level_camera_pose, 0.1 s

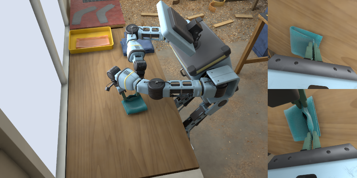R 24 1145 963, -7 92 -38, -30 35 89, 6. L -63 1146 925, 30 92 -24, -30 33 89, 4. Base. Camera 1198, 0 75 66, 100 0 0
R506786491493592462470535589006 L484787481530592476470533589004 B500500500

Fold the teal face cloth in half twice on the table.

R507786489494591458471538588005 L485787480531591472470537588003
